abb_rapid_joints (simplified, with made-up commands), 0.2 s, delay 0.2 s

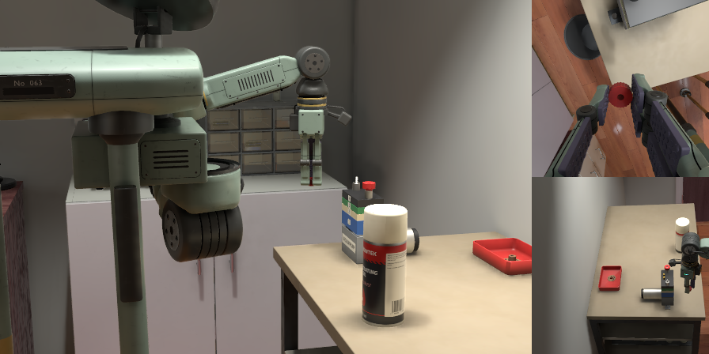R joints -107 111 67 104 63 106 12, 506 324 167, 0 0 -100, -30 -95 0, 24. Torso joints 597. Base. Camera 93 -1206 486, 20 96 -20, 98 -20 -1
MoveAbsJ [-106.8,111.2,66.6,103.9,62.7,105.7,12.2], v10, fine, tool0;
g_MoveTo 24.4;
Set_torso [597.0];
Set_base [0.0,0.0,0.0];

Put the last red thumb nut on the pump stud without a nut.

MoveAbsJ [-103.2,111.5,63.0,99.4,62.6,110.9,-36.1], v100, fine, tool0;
g_MoveTo 0.4;
